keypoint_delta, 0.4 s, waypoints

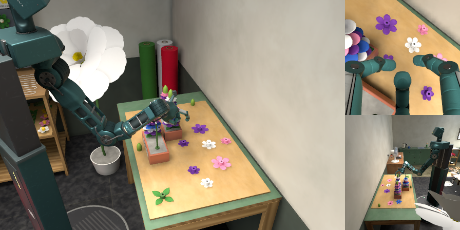R 34 793 1151, 56 75 35, 44 10 -89, 32, tips 0 -21 144, 26 15 153, 19 -11 99. Base. Camera 1731, -1 55 84, 100 1 0

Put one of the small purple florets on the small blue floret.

R531642499434480554474489576t500501500i501500501m500500500 B500500500
